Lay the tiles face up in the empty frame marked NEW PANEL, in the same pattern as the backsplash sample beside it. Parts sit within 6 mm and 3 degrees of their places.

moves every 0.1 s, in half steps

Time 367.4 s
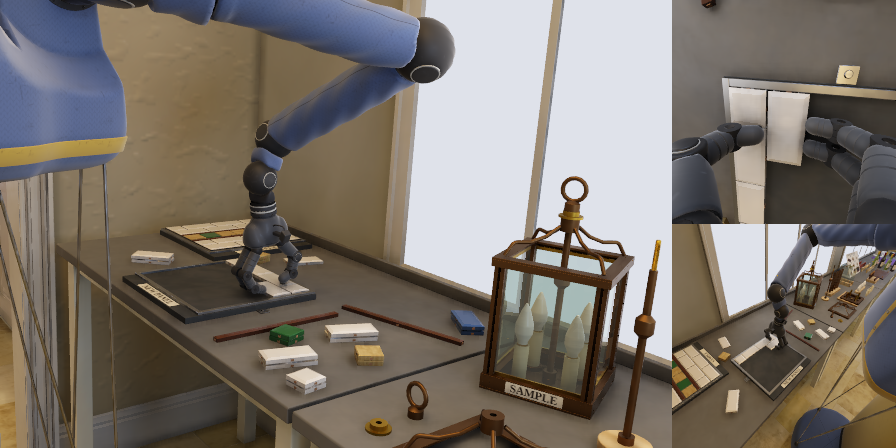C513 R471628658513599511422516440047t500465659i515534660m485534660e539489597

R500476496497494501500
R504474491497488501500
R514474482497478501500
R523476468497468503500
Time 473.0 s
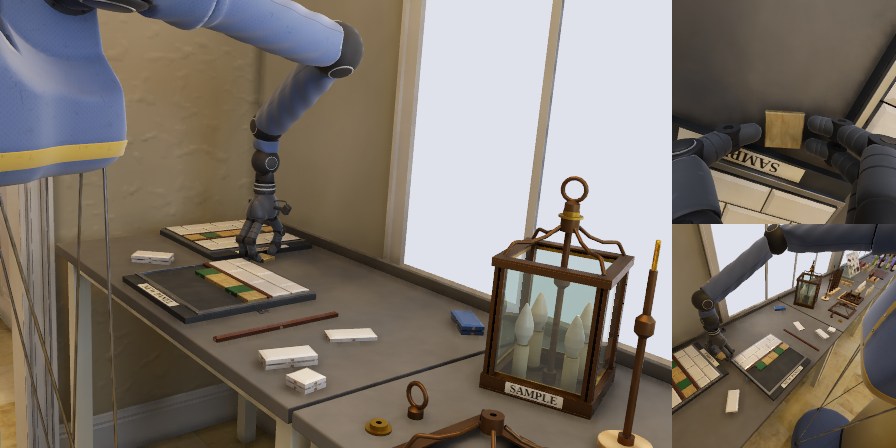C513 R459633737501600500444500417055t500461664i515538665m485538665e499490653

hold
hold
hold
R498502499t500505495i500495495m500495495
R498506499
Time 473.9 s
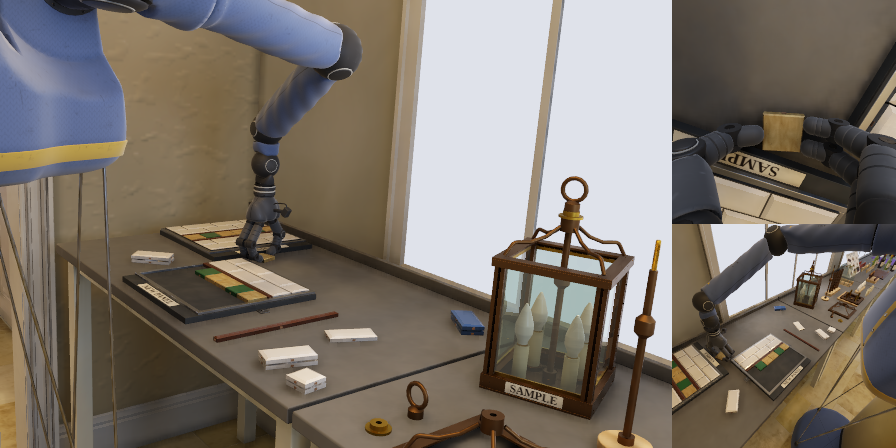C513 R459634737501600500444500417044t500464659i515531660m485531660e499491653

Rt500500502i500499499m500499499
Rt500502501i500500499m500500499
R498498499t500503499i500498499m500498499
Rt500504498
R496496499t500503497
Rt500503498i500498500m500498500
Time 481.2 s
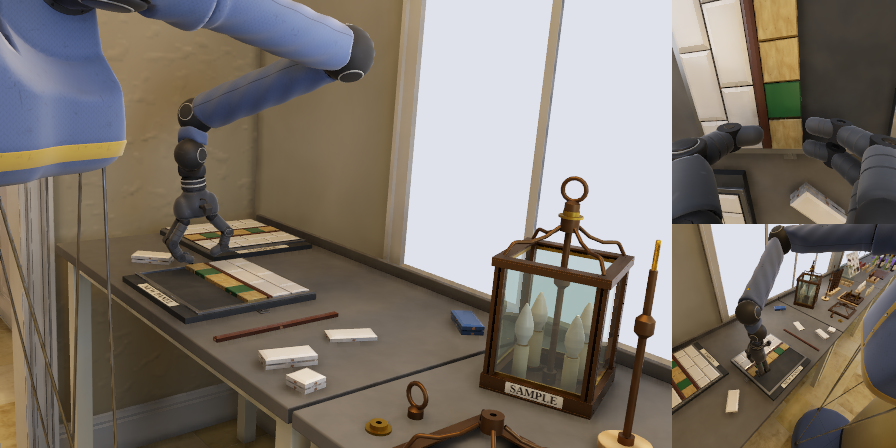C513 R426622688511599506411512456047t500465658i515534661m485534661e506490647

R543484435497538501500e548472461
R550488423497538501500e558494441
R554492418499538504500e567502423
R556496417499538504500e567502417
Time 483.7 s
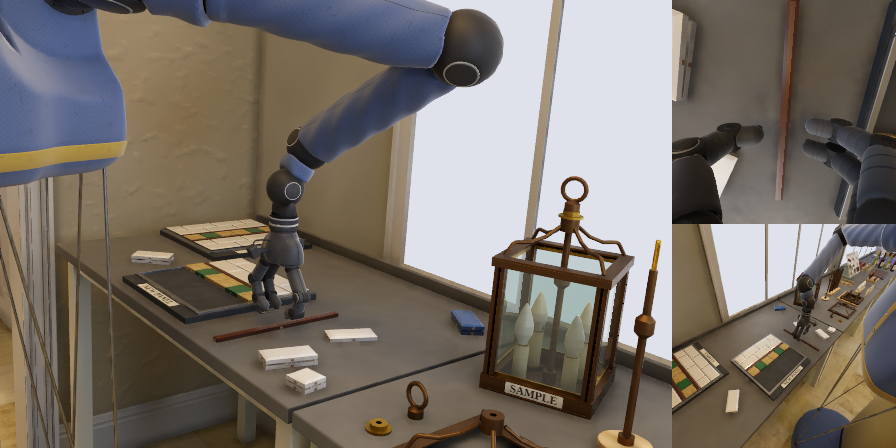C513 R480627608500600500439500579047t500465658i515534661m485534661e549488543

hold
R497506501t500506501i500494500m500494500
R497514501t500511501i500489500m500489500
R497510501t500511500i500488499m500488499
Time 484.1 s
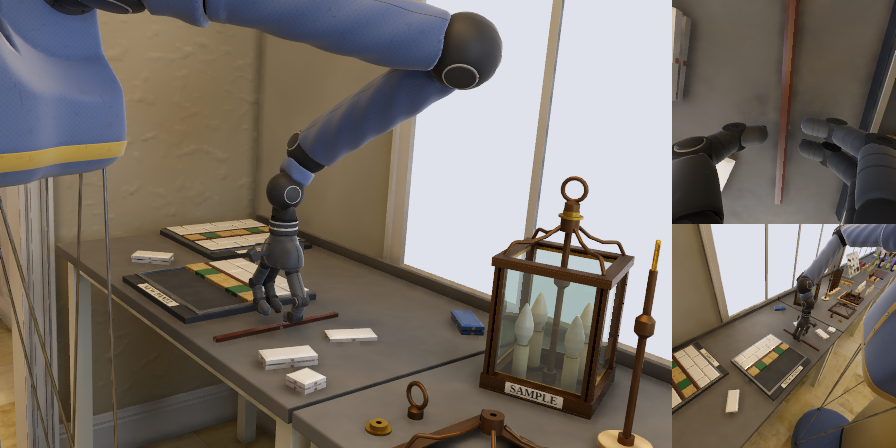C513 R480629609500600500439500579033t500472659i515527661m485527661e549489544

Rt500501499i500499499m500499499
Rt500502499i500499499m500499499
Rt500501500i500496500m500496500
Ri500496500m500496500
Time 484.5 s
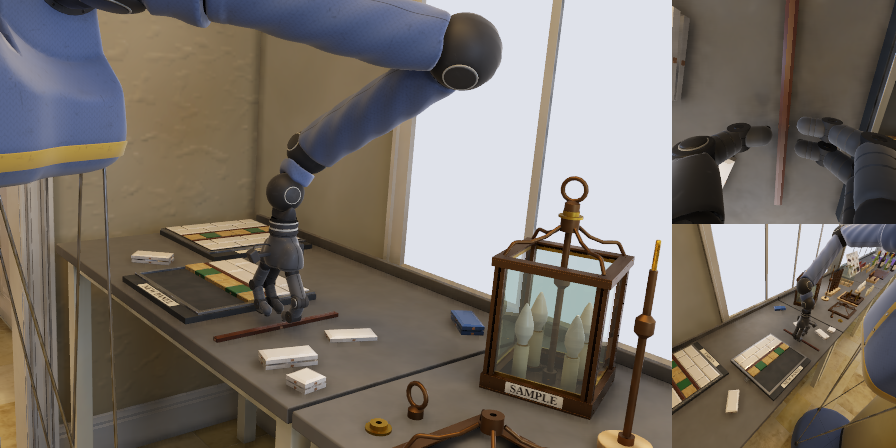C513 R480629609500600500439500579026t500475658i515523660m485523660e549489544

Rt500504500i500496500m500496500
R498498499t500502500i500499500m500499500
R498500499t500504498i500497499m500497499
R496506499t500499500i500499500m500499500
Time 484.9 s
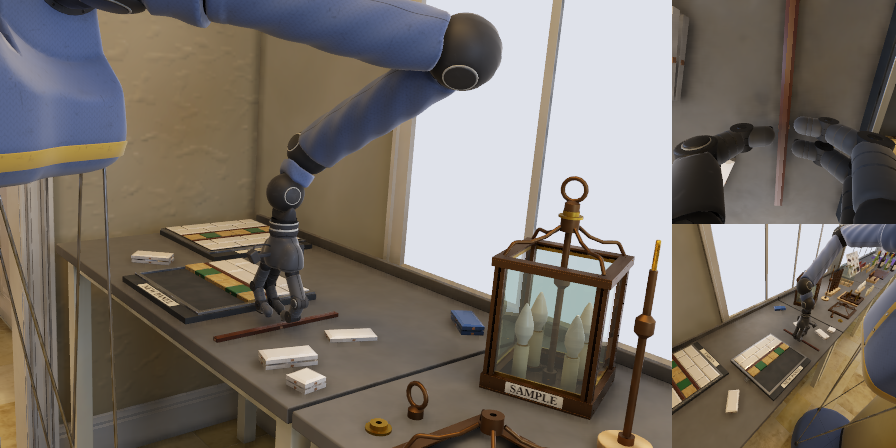C513 R480629609500600500439500579019t500478658i515520659m485520659e549489544

R496514499t500502499i500497499m500497499
R497516501t500500501i500500501m500500501
R497512501t500502500i500499500m500499500
R498508499t500500501i500501501m500501501
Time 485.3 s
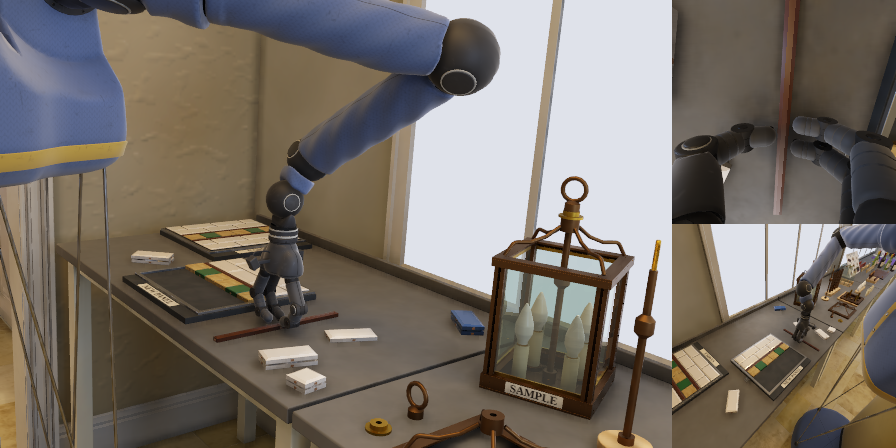C513 R480633609500600500439500579018t500479658i515519660m485519660e548491545

R498504499
hold
hold
Rt500504500i500496500m500496500
Rt500505500i500495500m500495500
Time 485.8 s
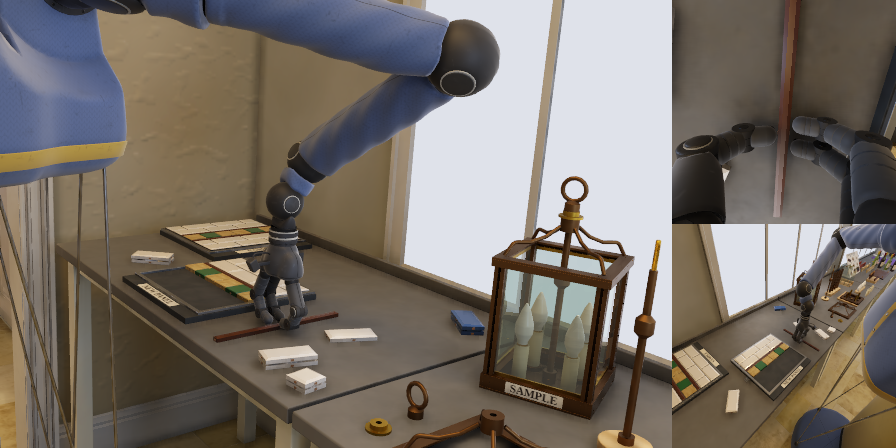C513 R480634609500600500439500579015t500481659i515518660m485518660e548492545

Rt500505500i500495500m500495500
R498498499t500504500i500495500m500495500
Rt500503500i500495500m500495500
Rt500499499i500499499m500499499
Rt500502497i500497498m500497498
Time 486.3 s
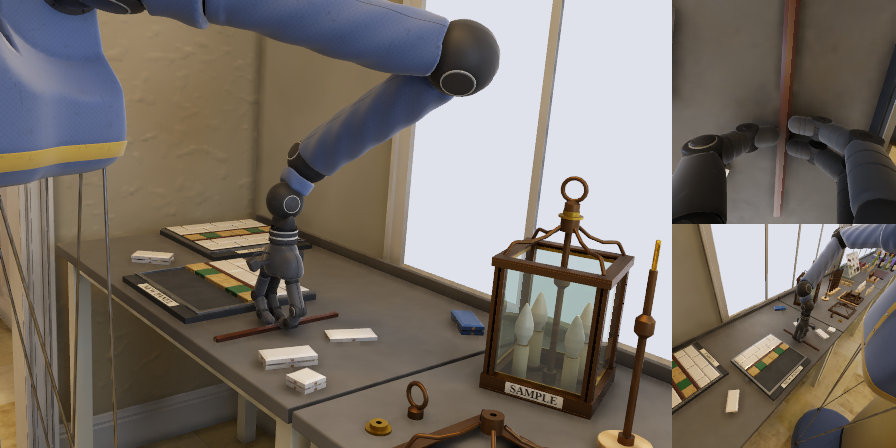C513 R480633609500600500439500579008t500483659i515514661m485514661e548492545

Rt500505496i500496497m500496497
Rt500507496i500495497m500495497
Rt500508496
Ri500494497m500494497
hold
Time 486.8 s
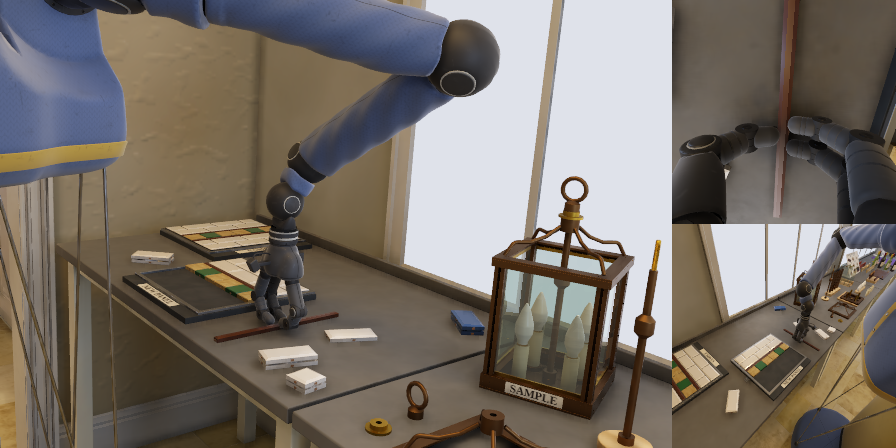C513 R480634609500600500439500579008t500483659i515514660m485514660e548492545

R497494501
hold
hold
R496496499
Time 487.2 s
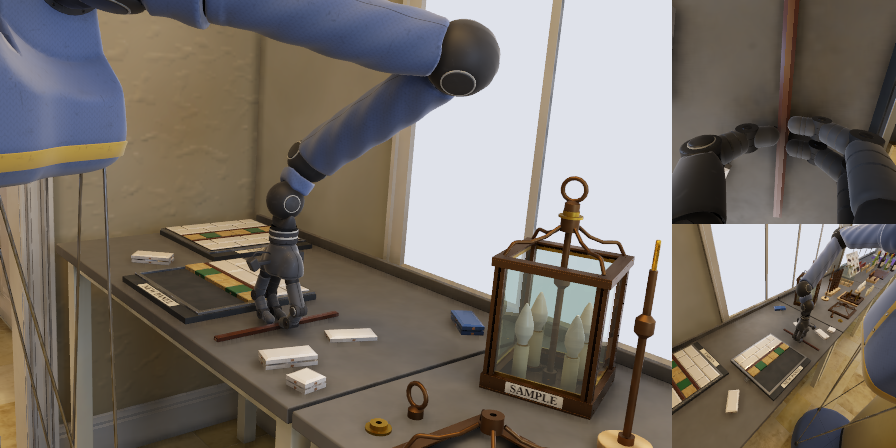C513 R480633609500600500439500579008t500483659i515514660m485514660e548492545

R496494499
R498492499
R498490499
R496486499
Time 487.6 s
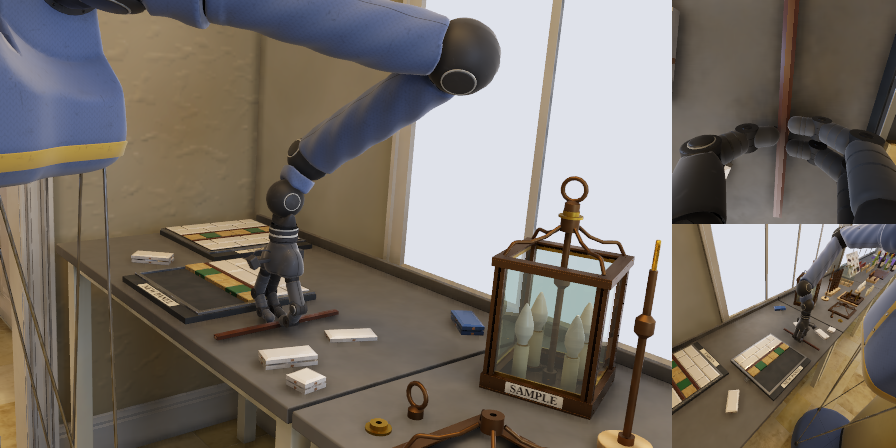C513 R480632609500600500439500579008t500483659i515514660m485514660e548491544

R495474502500496500500
R493462506499488497500e502480511
R487456510495478496500e503478536
R479456520493468495500e502484556
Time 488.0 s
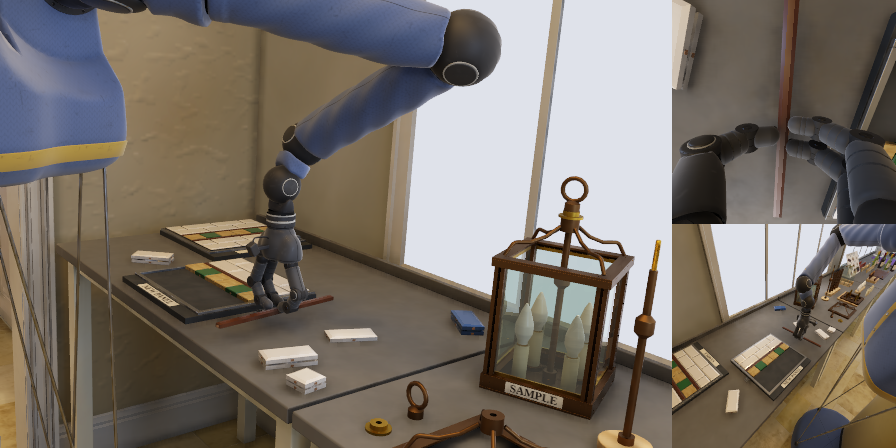C513 R478624610502600499430502571008t500483659i515514660m485514660e549488548

R471464531494464493500e498494577
R464474537494464493500e493496594
R460482542495466491500e488500607
R457488545497466492500e482504607
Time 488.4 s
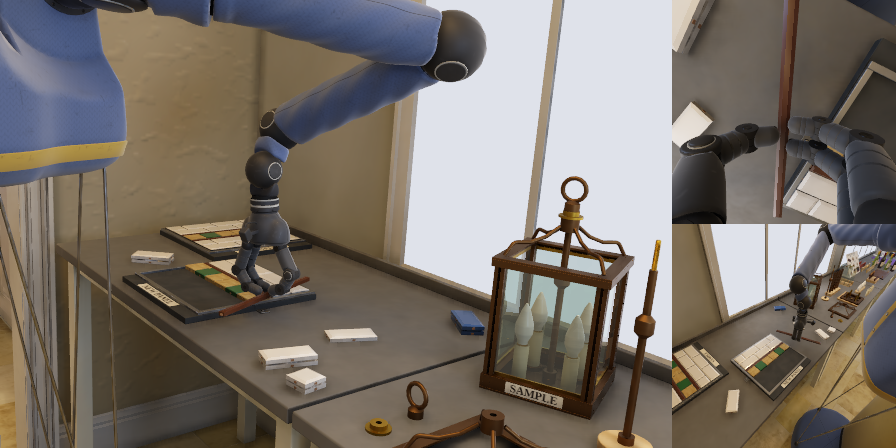C513 R471620619508600496414508550008t500483659i515514660m485514660e548487569

R455494545496466494500
R455496545497466492500
R457498545497464492500
R456498547497464492500e463490612
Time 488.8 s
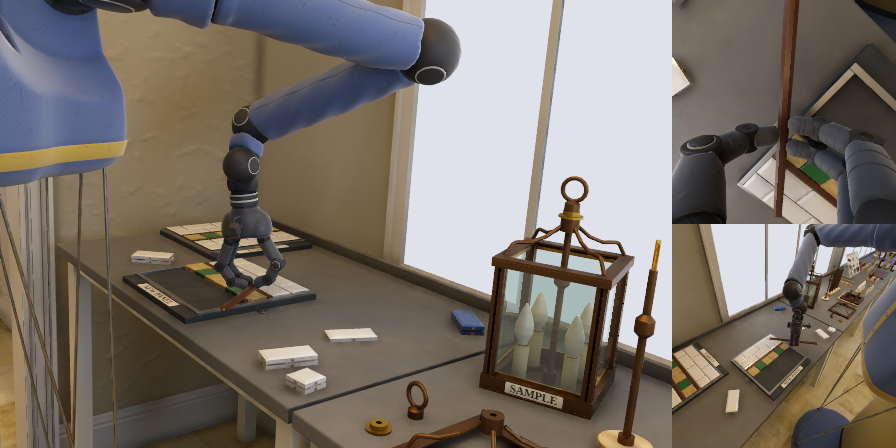C513 R462620629513599497404514525008t500483659i515514660m485514660e541489592

R454496546499466491500e457472621
R455496545499466491500e453480608
R455496545498466493500e453496587
R455498543498464493500e450484590
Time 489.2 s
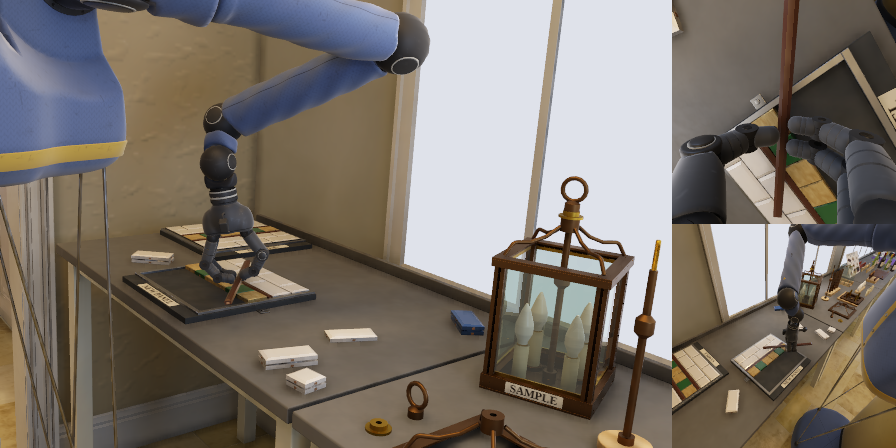C513 R452619639520598500402520499008t500483659i515514660m485514660e530486618

R457498543501464492500e441470597
R457496545501466492500e443478585
R455496545501466492500e450494568
R455498543503464493500e455502555
